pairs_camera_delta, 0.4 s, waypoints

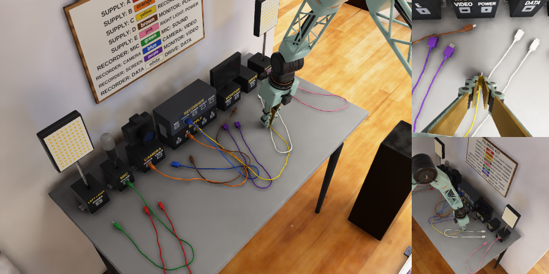R 255 -68 1588, -6 56 83, 81 -45 36, 11. Base. Camera 1168, -4 -67 -74

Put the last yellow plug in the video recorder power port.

position x=-32 y=-19 z=-35 rotation rx=-0.2 ry=+0.2 rz=+0.0 grip=-11 | base forward=+0 left=+0 turn_left=+0.1
